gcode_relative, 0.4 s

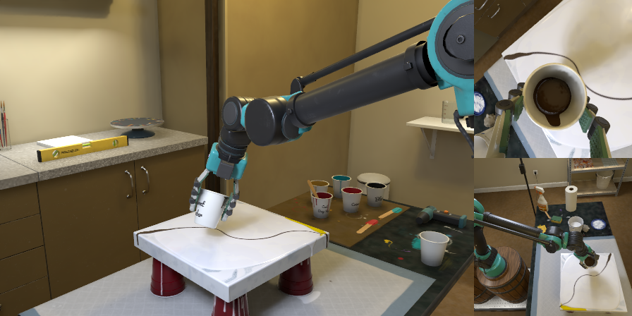R 901 -129 244, 38 5 -92, -69 -65 -32, 67. Camera 210 518 616, 66 -71 -25, -73 -68 0

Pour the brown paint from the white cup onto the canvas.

G91 G1 X-0.3 Y1.9 Z-0.5 A7.4 B0.1 C0.0 S63.6
